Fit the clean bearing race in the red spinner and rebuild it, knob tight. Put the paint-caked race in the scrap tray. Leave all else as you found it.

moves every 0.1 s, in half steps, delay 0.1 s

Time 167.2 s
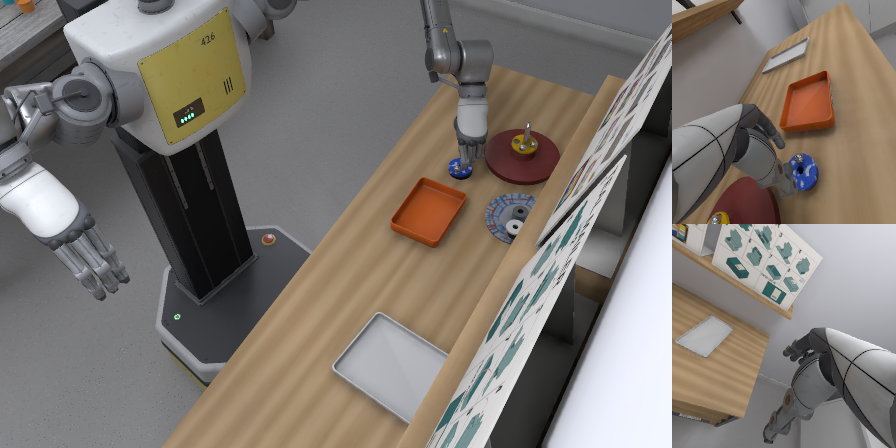C552 R406673376500600500574500432104t509490633i525612635m507613635r489613631e307651407 L553784518500600499501501600014t516470622i518428624m507453580r489457571e525693615

hold
hold
hold
L496512498
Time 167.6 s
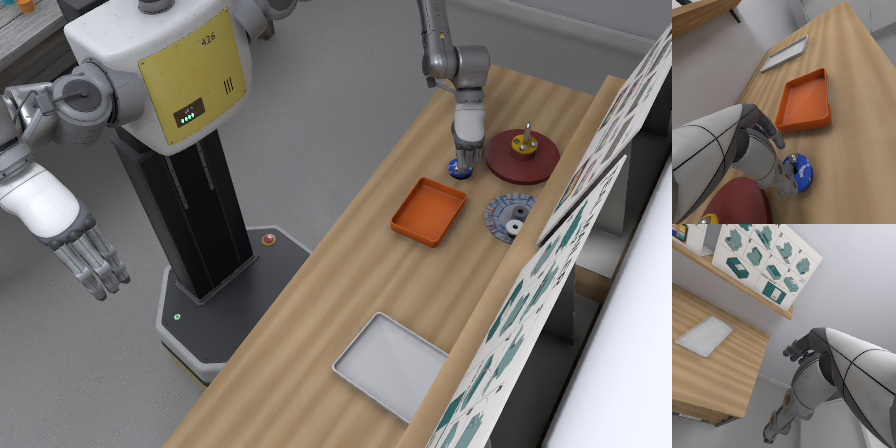C552 R406673376500600500574500432104t509490633i525612635m507613635r489613631e306651407 L553786517499600498501502600014t516470622i518428624m507453580r489457571e525695615

L493524498499500499500
L494526500
L497520500
hold
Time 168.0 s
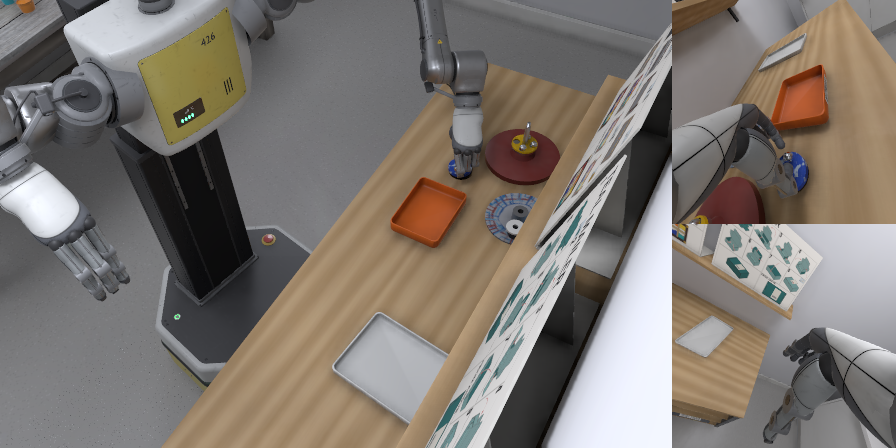C552 R406673376500600500574500432104t509490633i525612635m507613635r489613631e306651407 L552790517500600498501502600014t516470622i518428624m507453580r489457571e525698614

L499502501
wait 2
Lt500497500i500504500
Lt501496500i501505500
Lt501496500i501505500
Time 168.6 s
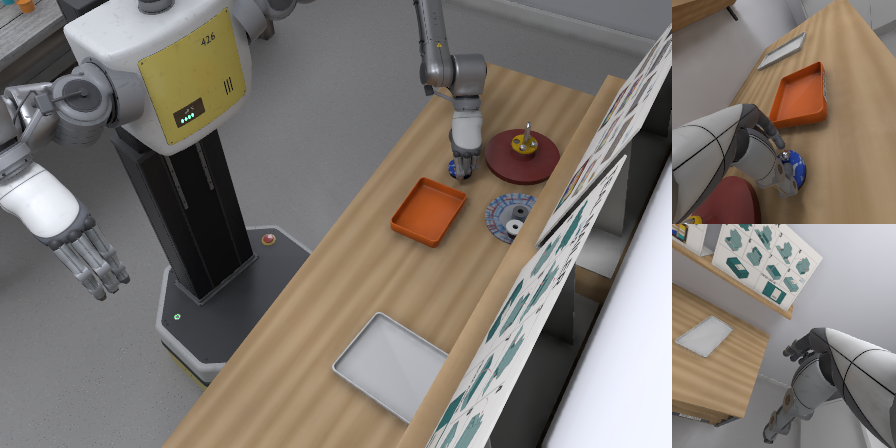C552 R406673376500600500574500432104t509490633i525612635m507613635r489613631e306651407 L552792517500600498501502600014t516470622i518428624m507453580r489457571e525699614

Lt501496500i501505500
Lt501496500i500505500
Lt501496500i500505500
Lt499500500i500501499
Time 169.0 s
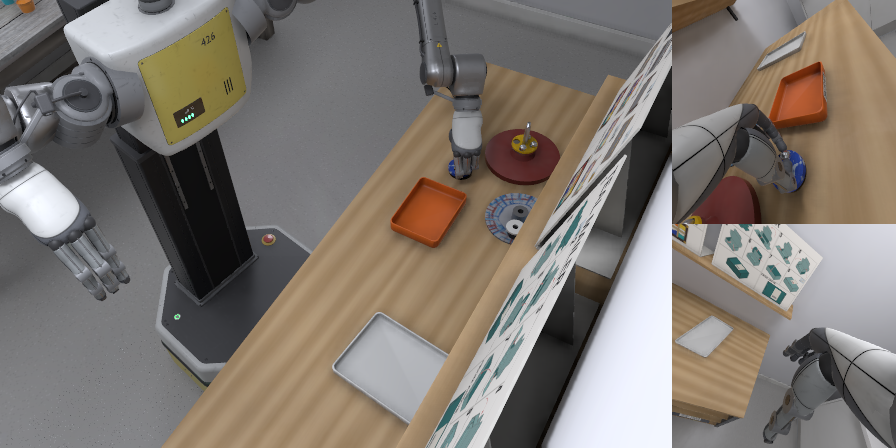C552 R406673376500600500574500432104t509490633i525612635m507613635r489613631e306651407 L552792517500600498501502600005t517465622i519435624m507453580r489457571e525699614

Lt500497499i501504498m500500499
Lt500494498i501507496m500500497r500500497
Lt500491497i501508496m500500496
Lt500492497r500500497
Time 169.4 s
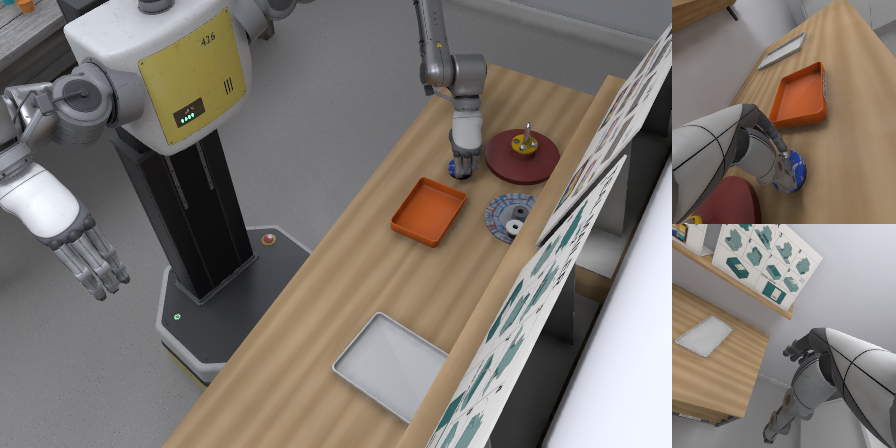C552 R406673376500600500574500432104t509490633i525612635m507613635r489613631e306651407 L552792517500600498501502600004t517464622i519436623m507453579r489457570e525699614

Lt500491497i501508497m500500497r500500497
L500488500t500492497m500500497r500500497
L501472501t500492498m500500497r500500497
L507456504500502497500t500492498m500500497r500499497
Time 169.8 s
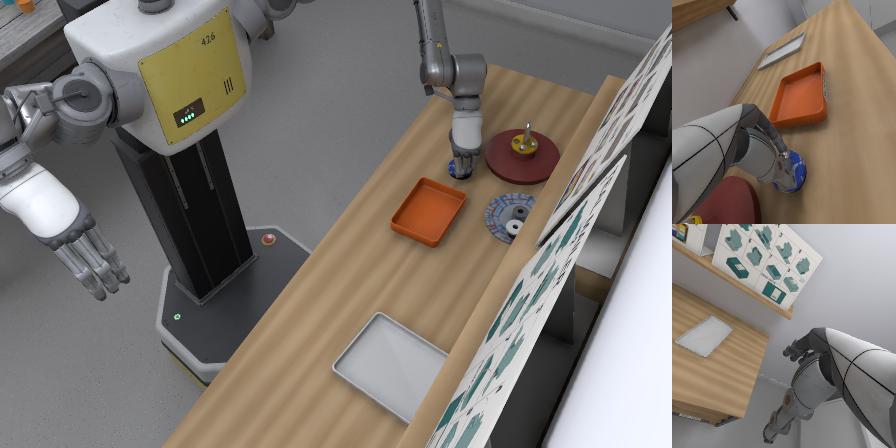C552 R406673376500600500574500432104t509490633i525612635m507613635r489613631e306651407 L552791517500600498501502600003t517464622i519437623m507453575r489457566e525699614

L515448508500504492500t500492498m500500497r500499497
L528448512496510484500t500492497m500500497r500499497
L543452520494518476500t500492497m500500497r500499498
L554456526494520470500t500492497m500499497r500499498
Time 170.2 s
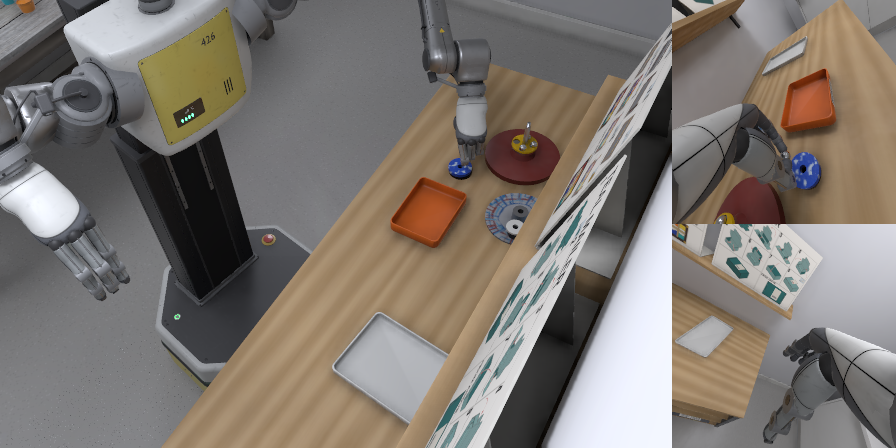C552 R406673376500600500574500432104t509490633i525612635m507613635r489613631e306651407 L556781518506600497504503600003t517464622i519437623m507453571r489456562e524691616

L559456527494522467500t500492498r500499499
L559456527492522469500t500492498m500499499r500498499
L560456526492522469500t500492498m500499499
L556460524494522467500t500492497
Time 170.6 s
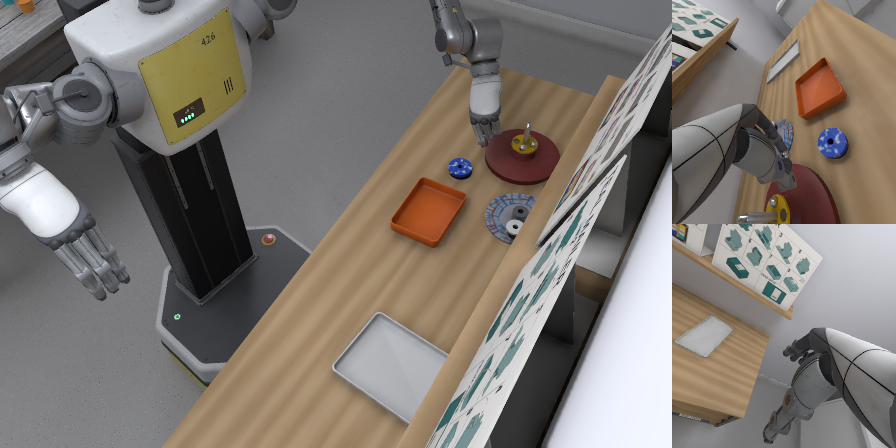C552 R406673376500600500574500432104t509490633i525612635m507613635r489613631e306651407 L569772523527596489521505598003t517464622i519437623m507452568r489454561e522682618

L549466523494522467500t500492497
L549474523492520469500t500492497
L556486527494520470500t500492498e498514504
L549514523496516479500t500492498e507536499
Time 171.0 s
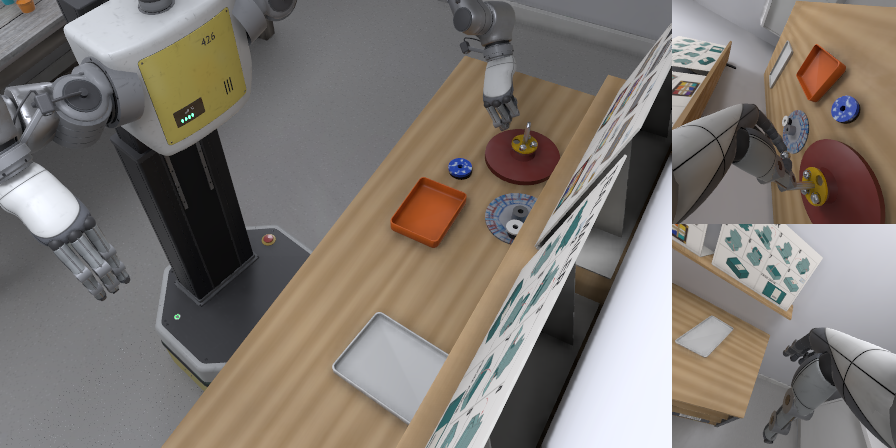C552 R406673376500600500574500432104t509490633i525612635m507613635r489613631e306651407 L580765527544588480535504594003t517464622i519437623m507451567r489453560e520679620

Re502502496 L525552512t500492498e510554496
L507572504t500492497e510560493
L499568501t500492497e509550492
L497548500500500497500t500492497e503540497
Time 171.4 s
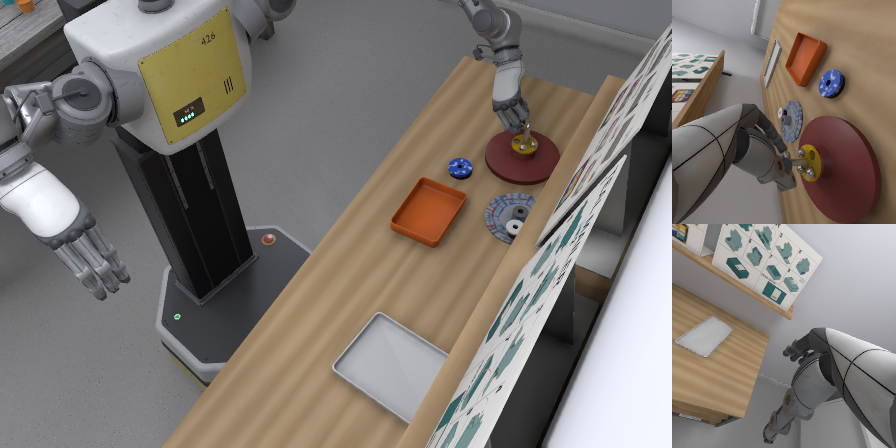C552 R406673376500600500574500432104t509490633i525612635m507613635r489613631e307651407 L588771530552581473544502590004t517464622i519437623m507451567r489453560e522689619

L496534501t500492497e501526499
L497520503t500492497
L497506500t500492498
Lt500492498
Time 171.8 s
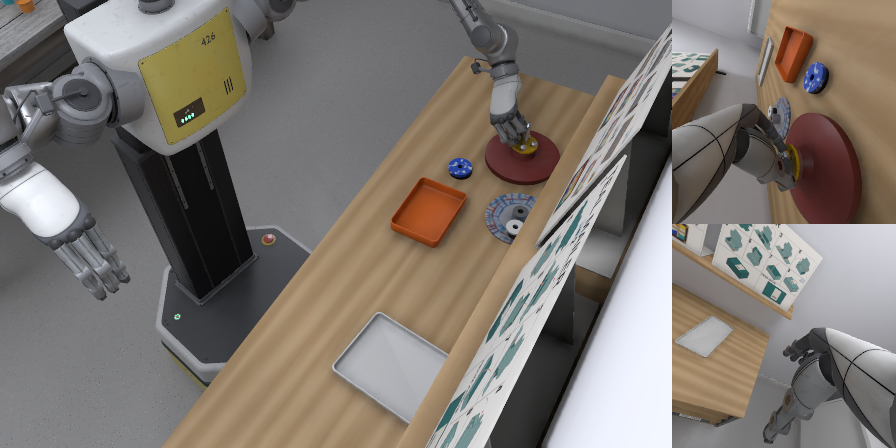C552 R406673376500600500574500432104t509490633i525612635m507613635r489613631e306651407 L588781530553581473544502590003t517464622i519437623m507451567r489453560e522695618

L499498501t500492498
Lt500492497
Lt500496499i501504499
Lt500500499i500501500
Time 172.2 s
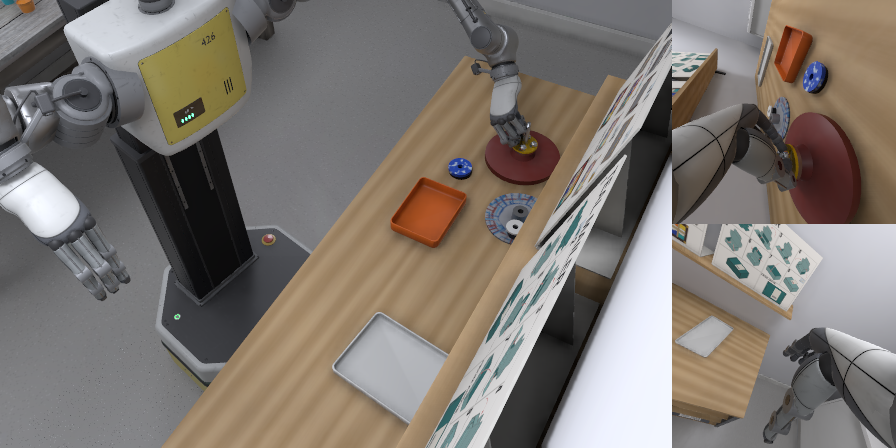C552 R406673376500600500574500432104t509490633i525612635m507613635r489613631e307651407 L588782530553581473544502590003t517464622i519437623m507451567r489453560e522695618

Lt500501500i500499500
Lt500501500
Lt500501500i500499499
Lt500501500i500499499
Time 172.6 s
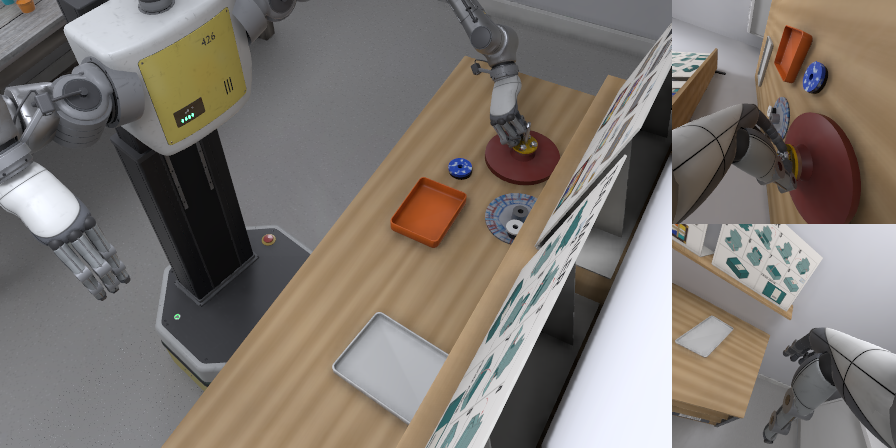C552 R406673376500600500574500432104t509490633i525612635m507613635r489613631e307651407 L588782530552581473544502590006t517465622i519435624m507451567r489453560e522695618

Lt499505500i499495500m500500501
Lt499505500i499493500m500501506r500502505
Lt499504500
Lm500500506r500501506
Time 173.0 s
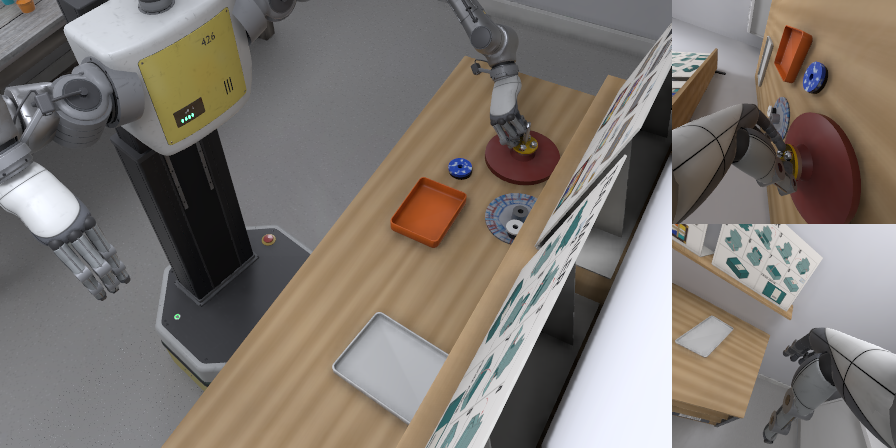C552 R406673376500600500574500432104t509490633i525612635m507613635r489613631e307651407 L588782530553581473544502590012t516469622i518431624m507452569r489454561e522695618

Lm500500506r500501506
L499496501m500500506r500501505
L499486501m500501505r500501504
L497472500r500501502
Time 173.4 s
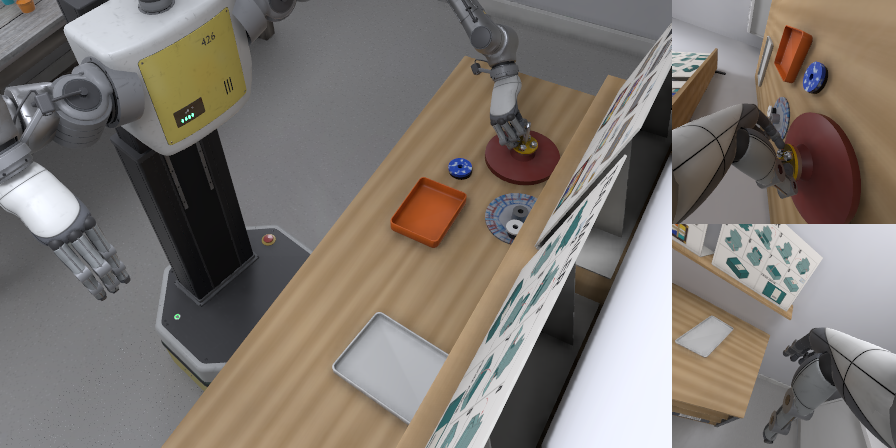C552 R406673376500600500574500432104t509490633i525612635m507613635r489613631e307651407 L588782530553581473544502590014t516471622i518428623m507452577r489456569e522695618

L497456500
L497444500
L499440501
L499446501
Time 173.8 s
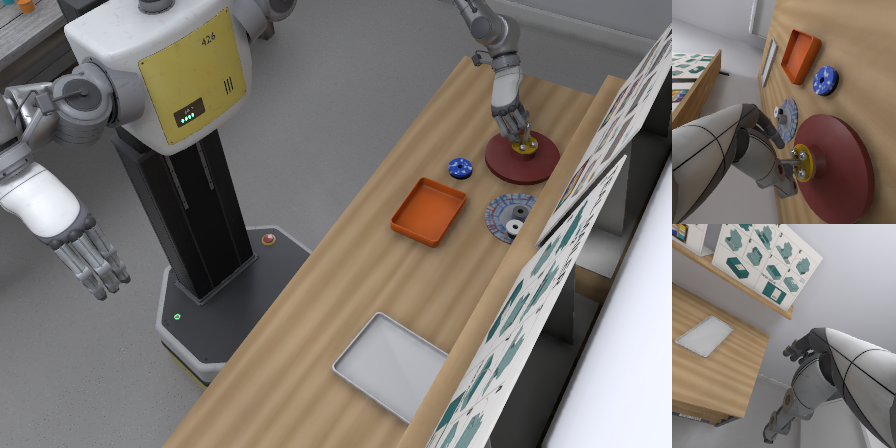C552 R406673376500600500574500432104t509490633i525612635m507613635r489613631e307651407 L588774530553581473544501590014t516471622i518428623m507453580r489457571e521689619

L500452500
L500462500
L499472501
hold
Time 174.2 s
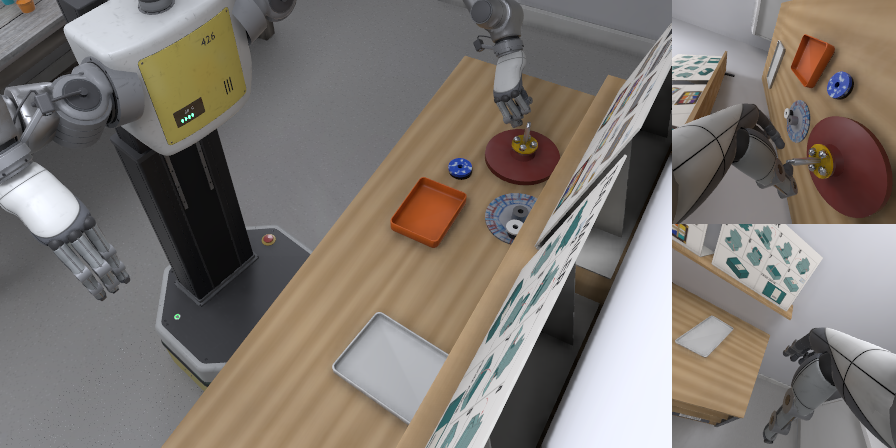C552 R406673376500600500574500432104t509490633i525612635m507613635r489613631e307651407 L588764530553581473544501590014t516471622i518428623m507453580r489457571e520682620

hold
hold
hold
L492486500499496501500t499504500i499496500
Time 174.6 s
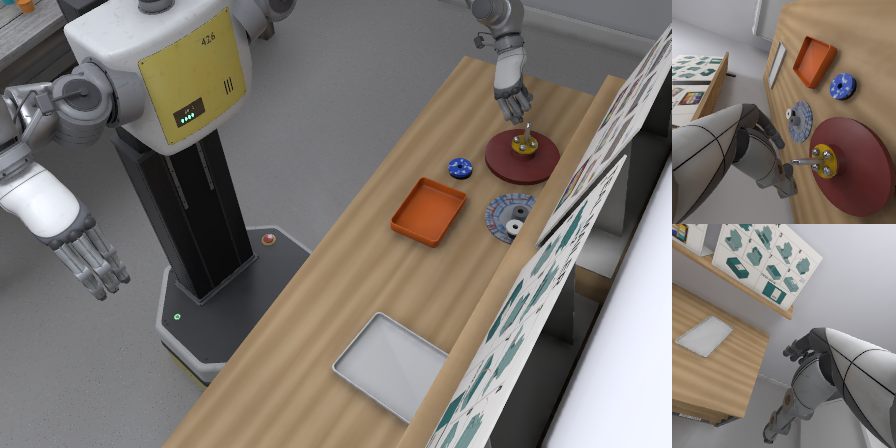C552 R406673376500600500574500432104t509490633i525612635m507613635r489613631e307651407 L588762530552581473544502590014t516471622i518428623m507453580r489457571e520681620

L484476498497492506500t499507500i499493500
L483478497495484513500t498510500i499490500
L486490497494478520500t498511504i499489504
L485496495491474522500
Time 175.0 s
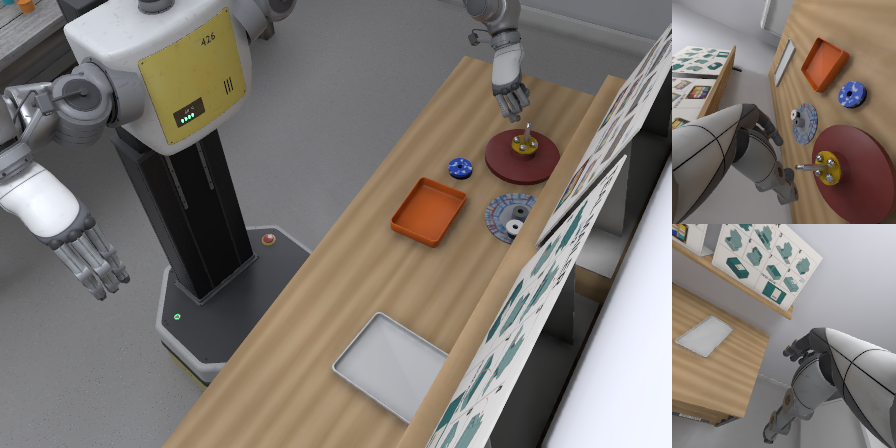C552 R406673376500600500574500432104t509490633i525612635m507613635r489613631e307651407 L586759530550583475538505592024t515477622i517421623m507453580r489457571e519677620

L482500495489472524500
L479500495489470524500
L476500495491470525500t500501500
L476500495491470525500
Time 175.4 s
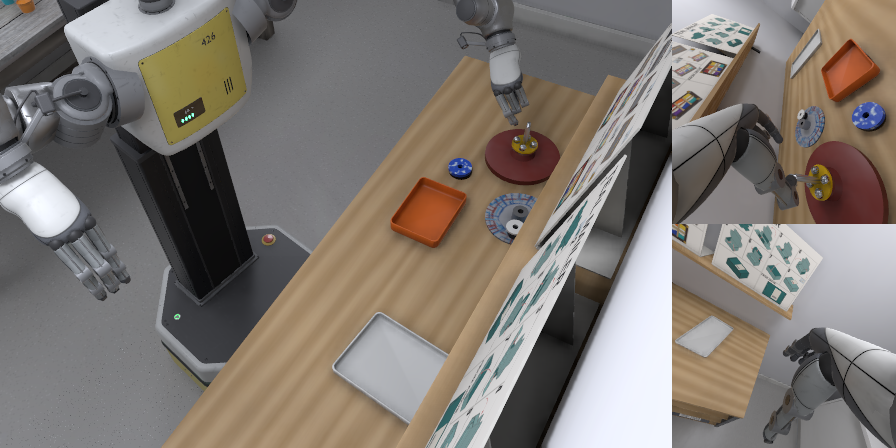C552 R406673376500600500574500432104t509490633i525612635m507613635r489613631e307651407 L582760528539590479513517598035t514484626i516413627m507453580r489457571e518674620

L479500498491470522500
L483500500492476518500
L486500497494482514500e497508508
L487500495495486513500e492526515
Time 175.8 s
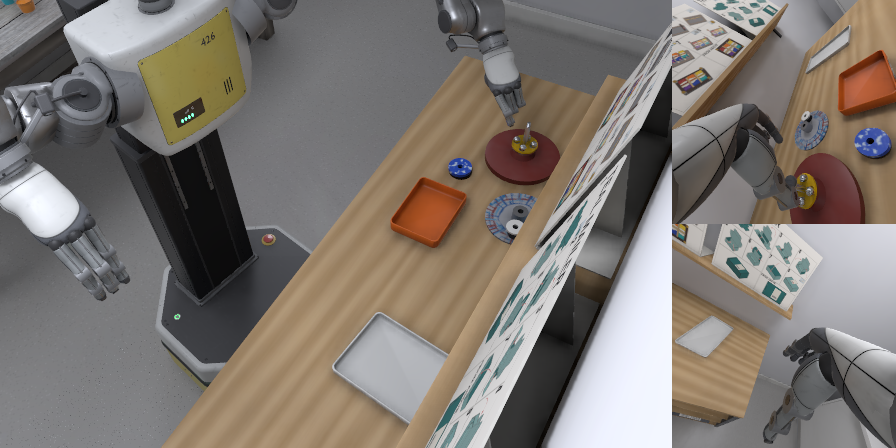C552 R406673376500600500574500432104t509490633i525612635m507613635r489613631e307651407 L578760528528594480492523597036t513485626i516413627m507453580r489457571e518670620

L480504494494486514500
L482504498492480515500e488546522
L482502498491474520500e482556531
L480508499489470524500e479564533
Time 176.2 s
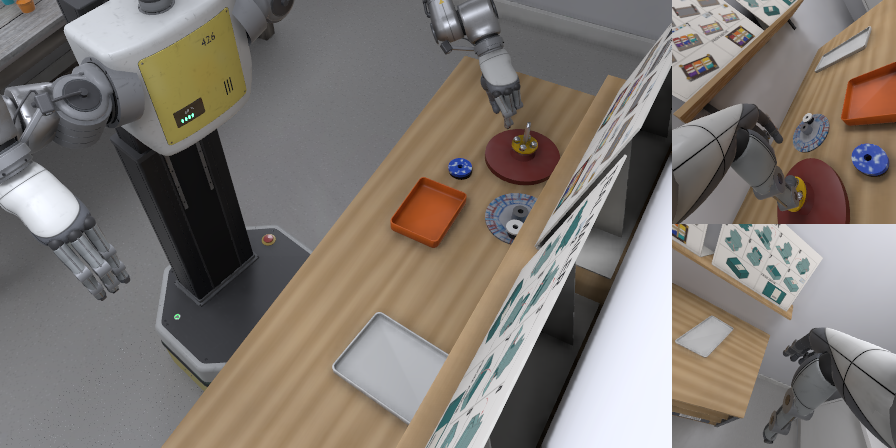C552 R406673376500600500574500432104t509490633i525612635m507613635r489613631e307651407 L574761527520596480477525594036t513485626i516413627m507453580r489457571e516676623

L480508499489468524500e481566526
L479512498489470524500e478574526
L477516497489470524500e478580521
Re503502497 L475520496489470524500
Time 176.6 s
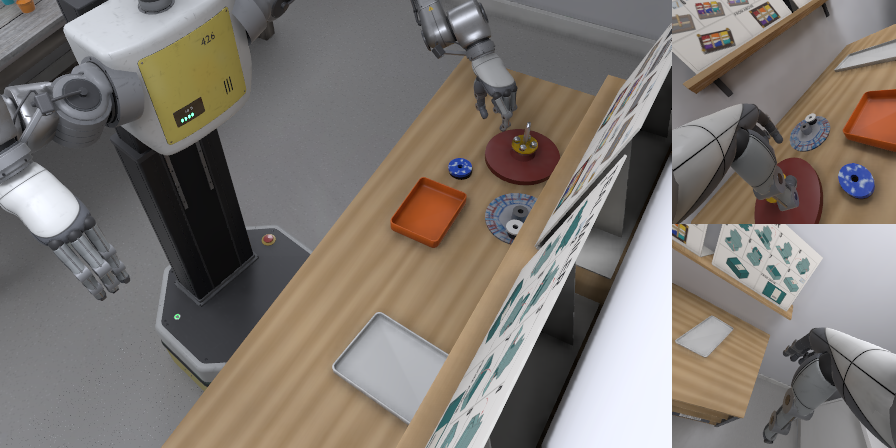C552 R406673376500600500574500432104t509490633i525612635m507613635r489613631e307651407 L570763526509597476455525586036t513485626i516413627m507453580r489457571e511690630

L477524497492470524500
L477526497492470524500
L477524497491472522500
L479526498489472524500
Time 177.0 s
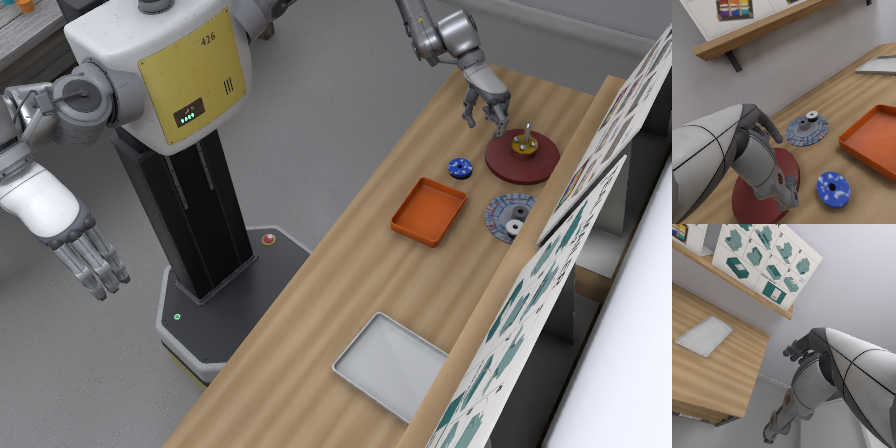C552 R406673376500600500574500432104t509490633i525612635m507613635r489613631e307651407 L565768525498596471433520571036t513485626i516413627m507453580r489457571e507706633

L480524499491470525500
L480524499491470525500
L479526498492470524500
L479526498492472521500
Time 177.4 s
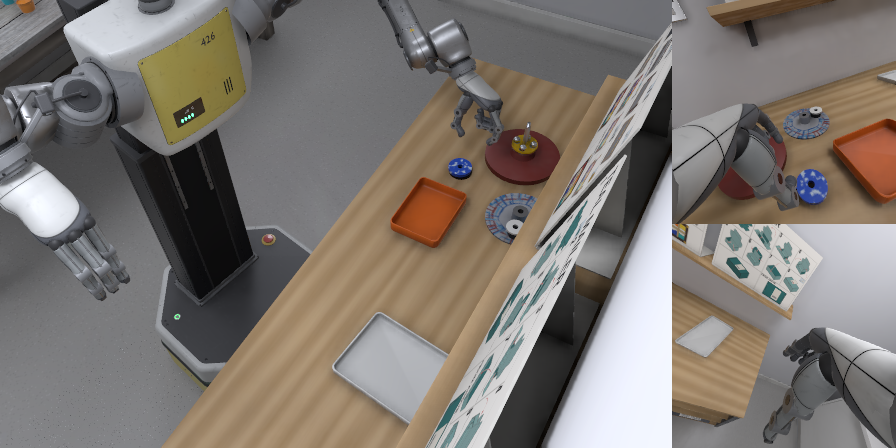C552 R406673376500600500574500432104t509490633i525612635m507613635r489613631e307651407 L560774524487591461415509551036t513485626i516413627m507453580r489457571e501720633

L479526498491476520500
L483524500492480518500
L489520500494482514500
L492520500497490508500
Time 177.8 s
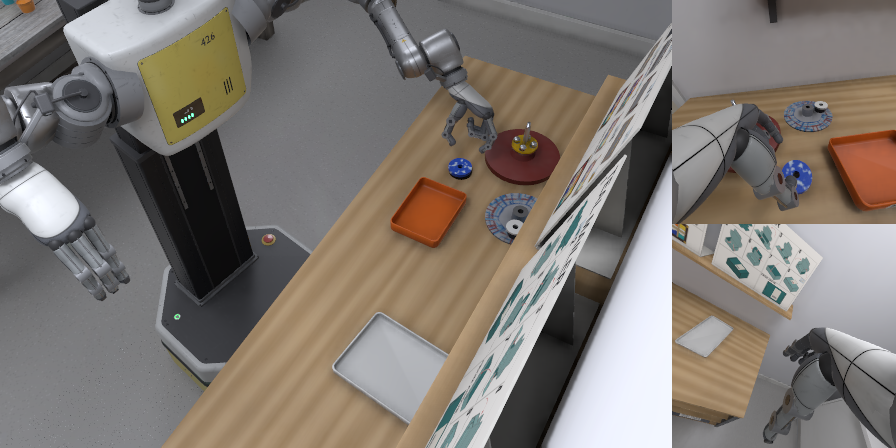C552 R406673376500600500574500432104t509490633i525612635m507613635r489613631e307651407 L556780523481587454407499536036t513485626i516413627m507453580r489457571e495732632

L492524500500496503500
L496518501
hold
L499500501
